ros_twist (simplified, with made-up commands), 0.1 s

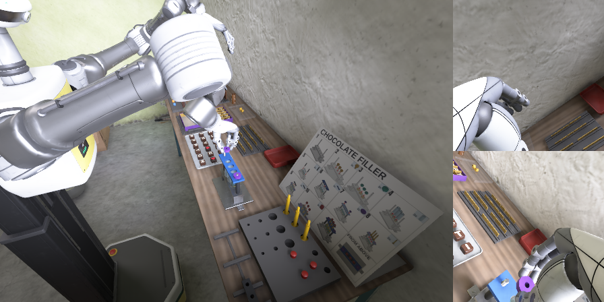R 581 -33 190, 1 -1 -100, 93 36 0, 18, tips 16 32 134, 26 66 135, 7 68 135, -11 46 60. L 656 251 472, 0 0 -100, -100 0 0, 104, tips 9 10 133, 25 -112 135, 6 -113 135, -11 -113 131. Base. Camera 371 -698 697, 24 76 -60, 94 -33 -4

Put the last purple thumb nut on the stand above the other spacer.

right_twist: {linear: {x: 0.010, y: 0.055, z: -0.047}, angular: {x: 0.01, y: 0.02, z: 0.12}}
right_gripper: {position: 0.004}
right_thumb: {thumb_x: 0.000, thumb_y: 0.000, thumb_z: 0.000}
right_index: {index_x: 0.000, index_y: 0.000, index_z: 0.000}
right_middle: {middle_x: 0.000, middle_y: 0.000, middle_z: 0.000}
right_ring: {ring_x: 0.000, ring_y: 0.000, ring_z: 0.000}
left_twist: {linear: {x: 0.000, y: 0.000, z: 0.000}, angular: {x: 0.00, y: 0.00, z: 0.00}}
left_gripper: {position: 0.104}
left_thumb: {thumb_x: 0.000, thumb_y: 0.000, thumb_z: 0.000}
left_index: {index_x: 0.000, index_y: 0.000, index_z: 0.000}
left_middle: {middle_x: 0.000, middle_y: 0.000, middle_z: 0.000}
left_ring: {ring_x: 0.000, ring_y: 0.000, ring_z: 0.000}
cmd_vel: {linear: {x: 0.000, y: 0.000}, angular: {z: 0.00}}
